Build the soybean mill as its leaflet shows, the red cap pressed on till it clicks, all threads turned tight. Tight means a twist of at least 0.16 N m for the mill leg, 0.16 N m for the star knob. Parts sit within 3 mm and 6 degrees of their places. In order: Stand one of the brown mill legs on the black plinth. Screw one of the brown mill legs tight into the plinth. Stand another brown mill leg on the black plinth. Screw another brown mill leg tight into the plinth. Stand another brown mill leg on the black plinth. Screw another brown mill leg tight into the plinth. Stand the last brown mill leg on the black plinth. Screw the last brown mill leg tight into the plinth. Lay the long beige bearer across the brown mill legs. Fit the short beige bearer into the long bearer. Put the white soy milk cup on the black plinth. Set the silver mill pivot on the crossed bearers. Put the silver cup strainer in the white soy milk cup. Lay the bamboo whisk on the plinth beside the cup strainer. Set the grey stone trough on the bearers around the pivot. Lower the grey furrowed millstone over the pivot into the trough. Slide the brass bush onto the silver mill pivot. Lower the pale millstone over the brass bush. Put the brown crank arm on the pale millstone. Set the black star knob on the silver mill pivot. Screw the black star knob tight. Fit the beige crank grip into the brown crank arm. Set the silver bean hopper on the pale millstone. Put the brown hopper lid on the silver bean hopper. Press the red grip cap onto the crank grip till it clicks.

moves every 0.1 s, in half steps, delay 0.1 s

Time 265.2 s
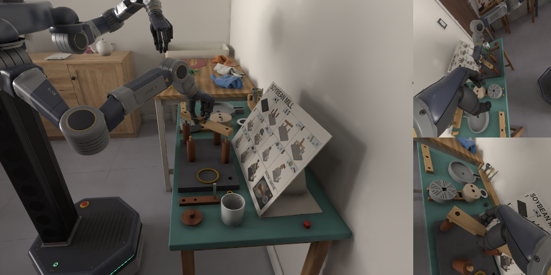C531 R493602452503600498566499575023t516528624i524566625m506566625r490543556l478542551e429570373 L451551520500600500448500586043t515482624i524425625m506424625r490460566l478461560e382530585

R498510496497502499500
R498514496
R497512499
R497510497
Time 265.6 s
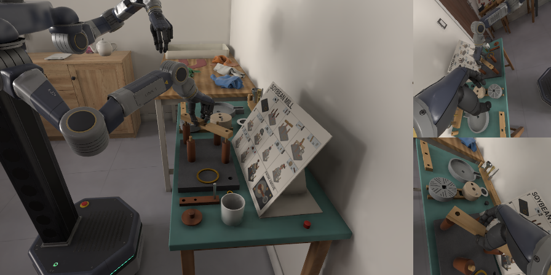C531 R493604452503600497566500575023t516528624i524566625m506566625r490543556l478542551e429570373 L451551520500600500448500586043t515482624i524425625m506424625r490460566l478461560e382530585

R497508499e499498498
R497506499
R499506498
hold
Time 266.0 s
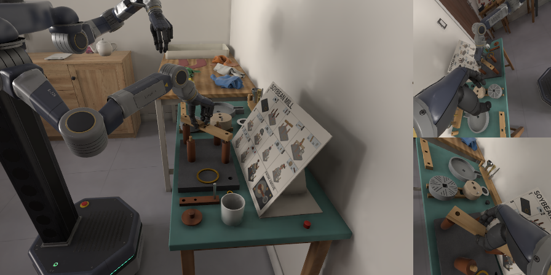C531 R493606452503600497566500575023t516528624i524566625m506566625r490543556l478542551e428571373 L451551520500600500448500586043t515482624i524425625m506424625r490460566l478461560e382530585

hold
hold
R497506499
R497512499499498498500
R498514501
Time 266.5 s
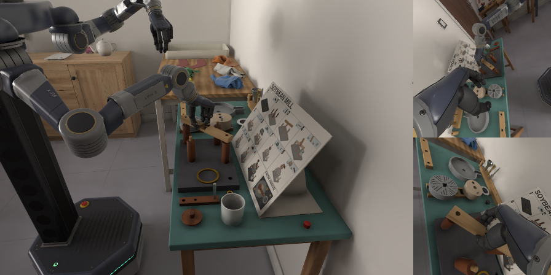C531 R493607452503600497566500575023t516528624i524566625m506566625r490543556l478542551e428571373 L451551520500600500448500586043t515482624i524425625m506424625r490460566l478461560e382530585

R498512501
R497508499
R499504498
hold
